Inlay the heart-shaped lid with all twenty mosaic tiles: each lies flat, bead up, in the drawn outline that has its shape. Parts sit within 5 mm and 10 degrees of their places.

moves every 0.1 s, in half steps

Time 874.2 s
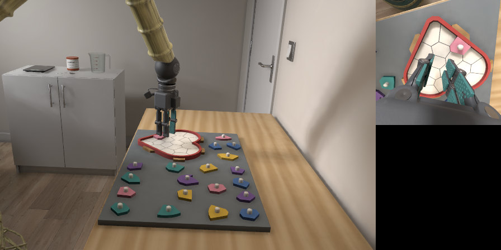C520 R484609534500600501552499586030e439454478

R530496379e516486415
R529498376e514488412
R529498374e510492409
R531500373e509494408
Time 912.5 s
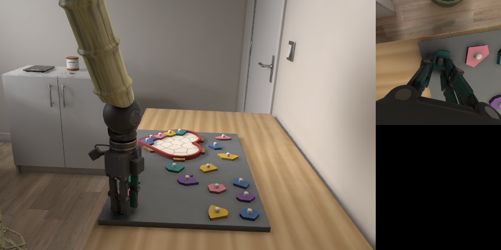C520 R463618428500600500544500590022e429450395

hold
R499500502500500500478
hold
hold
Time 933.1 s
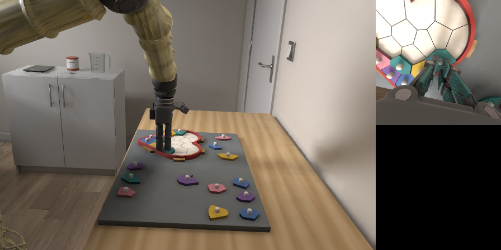C520 R483617520500600500498500400012e466492422

R497500501500500500506
hold
hold
R500496500
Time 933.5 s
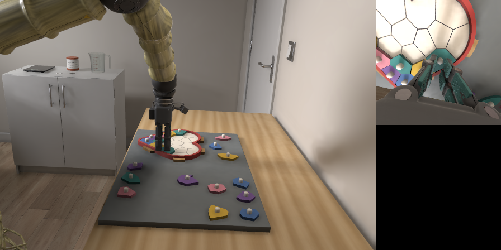C520 R482617520500600500498500400018e466491422

R500484500e498500492
R500474500500500500512e495496485
R504472490
R510476478
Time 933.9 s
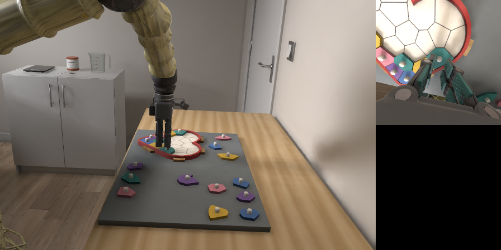C520 R483612519500600500498500400029e465490419

R516482456
R525484435
R535490416e481514414
R541494403e477522402
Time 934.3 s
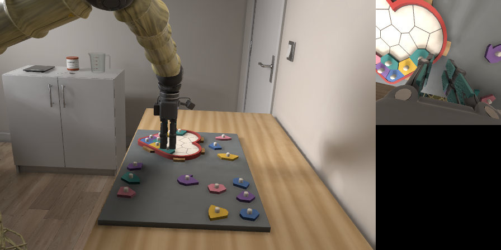C520 R488609506500600500498500400030e461491405

R543498392500502500500e472524399
R543498392e469528404
R542498389e465530406
R544498390e462532411
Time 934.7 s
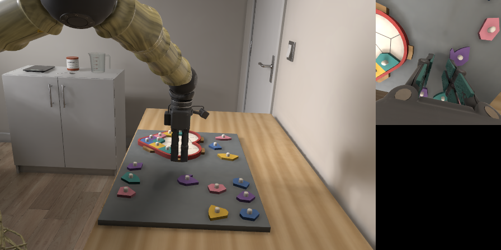C520 R498608481500600501497501400030e454498382

R545498389497502501500e461536416
R545500389e461540420
R544500390498502499500e459542426
R542502397e461542435
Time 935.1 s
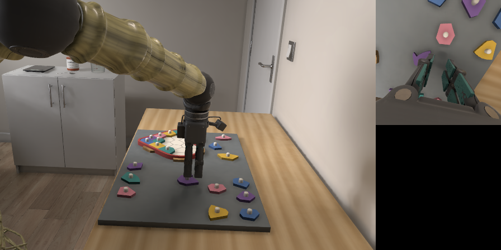C520 R508609456500600501496501400030e444507363

R539502406e465540444
R535504416e470538455
R529510428
R524518444
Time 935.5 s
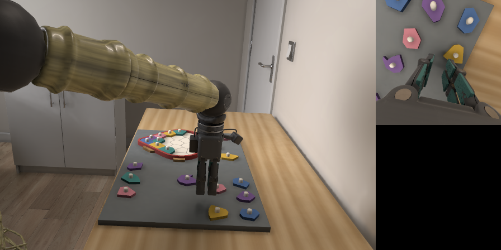C520 R515610437500600501496501400030e437516352

R519518460
R511514471498502499500
R506508483
R503506492
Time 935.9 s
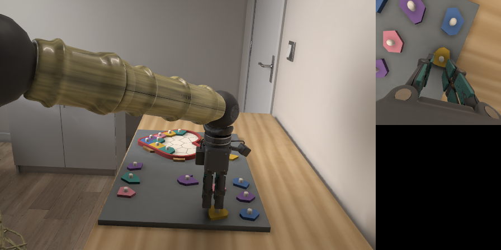C520 R518614429500600501495501400030e436519350

hold
hold
R497496505
hold
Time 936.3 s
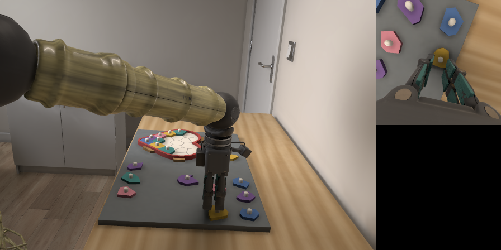C520 R518614429500600500495500400030e436519350

hold
R500500500
hold
R501500498
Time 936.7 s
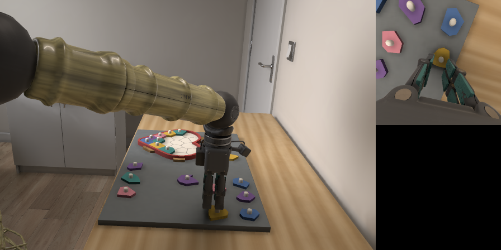C520 R518614430500600500495500400030e436519350

hold
R500500500
hold
hold
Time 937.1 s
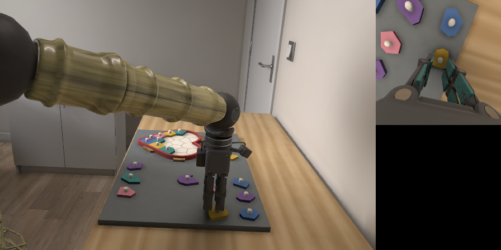C520 R519615429500600500495500400030e436519350

R498508499
R498518496
R498518496
R498512499500500500492
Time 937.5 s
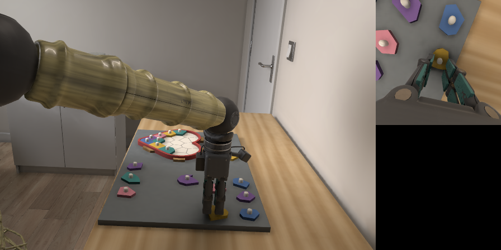C520 R518618429500600500495500400030e436519351

R500506500
R498502499
hold
R497498501500500500478
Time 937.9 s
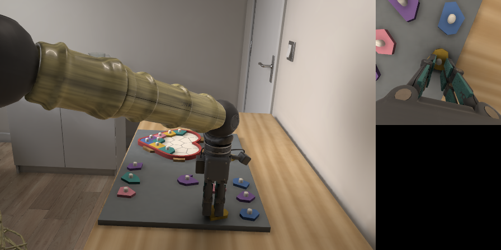C520 R518619428500600500495500400022e436519351

R500498504
hold
hold
R500498500
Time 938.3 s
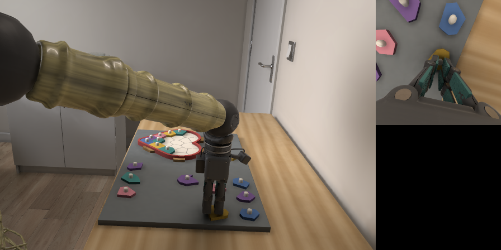C520 R518619429500600500495500400012e436519351

R500486500
R498472503
R496466514500506500500
R496468528500514500500
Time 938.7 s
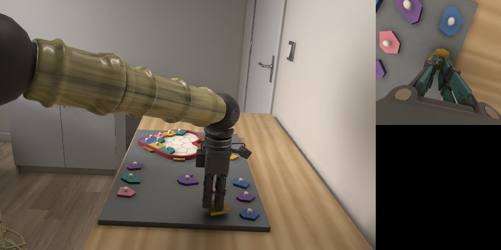C520 R518614429500600500493500400012e436518350

R494474553498526499500e520472527
R491480577498536499500
R490482601500548500500
R488484618502556501500
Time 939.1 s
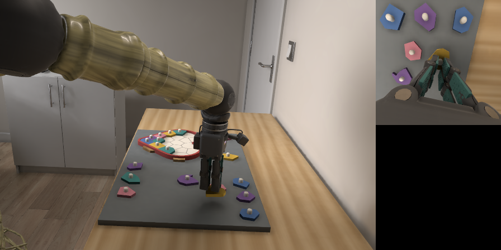C520 R517610445500600500466500406012e443508361

R486488629500560500500e553446596
R487494632500562500500e551456602
R487496632503562499500e546460606
R489496633503564499500e543464611
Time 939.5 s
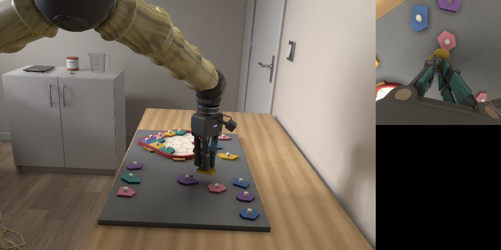C520 R515608474500600499427499432012e455496385

R492500628503564499500e538468615
R494502624503564499500e533472619
R491502625502564501500e528476620
R490498631501564498500e521478623
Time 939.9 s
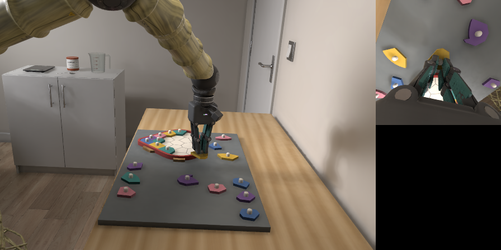C520 R513608502499600500403499475012e463489412

R489498633501564498500e515482626
R488500630500564500500e510486630
R491500625501562498500e504490624
R492502621501560498500e498494618
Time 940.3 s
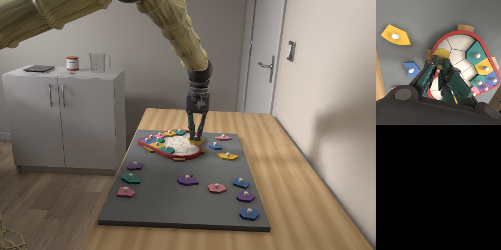C520 R511609531500600499403500523012e465486441

R491500615501556498500e493498612
R492502602501550498500e491502599
R493506581501540498500
R495510563502532501500
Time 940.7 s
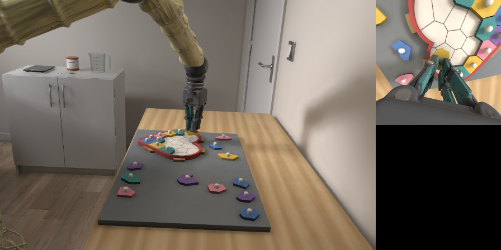C520 R509609552500600499416501555012e464486464

R496514547502524501500
R498512532501516498500
R499510521501510498500
R498506511500506500500
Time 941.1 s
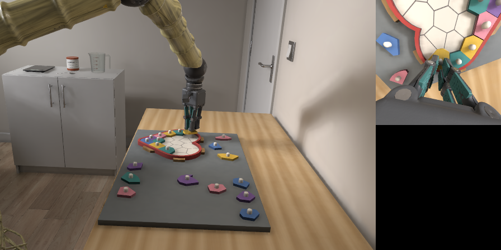C520 R509612562500600500427500569012e463489473

R500506504
hold
R501502498
hold
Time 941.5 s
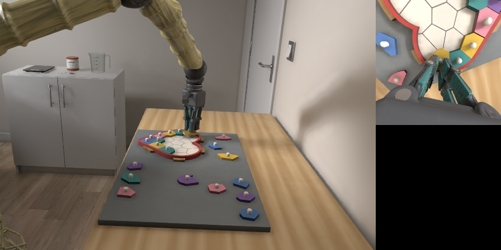C520 R509614563500600500428500569012e463489473

hold
hold
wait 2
R497496501
hold
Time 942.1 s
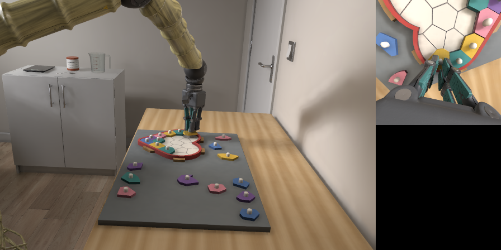C520 R509613562500600500428500569012e463489473

R499498502
hold
hold
R499502502
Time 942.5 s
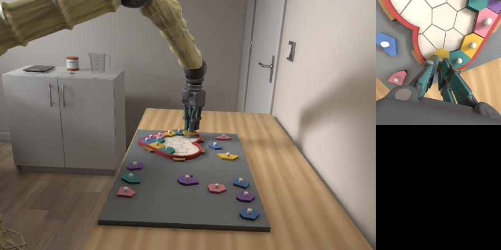C520 R509613563500600500428500569012e463489473

R498504503500498500500
R498508503
R499512502
R500512504
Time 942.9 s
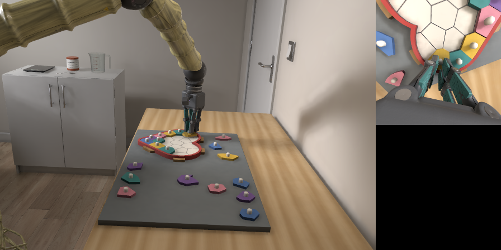C520 R508616563500600500427500569012e463490474

R500508507e503512502
R500504507
R501502503501500498510
R499502502501500498506
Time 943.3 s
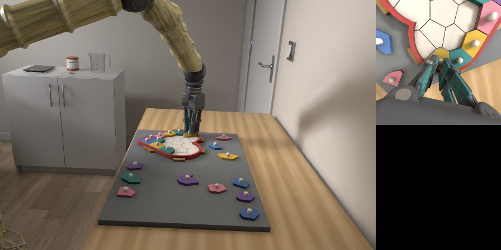C520 R509616564500600500427500569021e463492475

R500502500500500500500
R500500500
R500496500
R498484499
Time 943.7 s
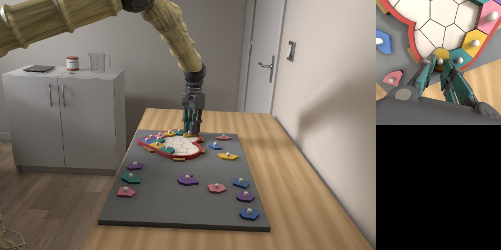C520 R509616564500600500427500569022e463492475

R500472500500498500510
R511470498500492500511
R526476500500482500500
R548480500500466500500
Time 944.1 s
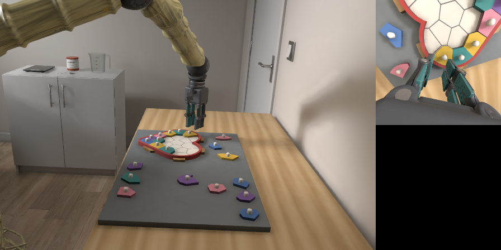C520 R513610564500600500420500560030e463490473

R568482501500450500500
R582490498500440500500e523558491
R585502497500438500500
R575516498500444500500
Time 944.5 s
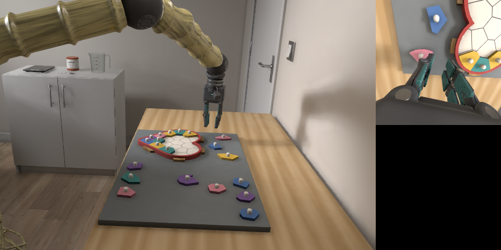C520 R531609563499600500402499520030e468502472

R559524500501454498500
R542524501501468498500
R531518501501478498500
R519514500501486498500
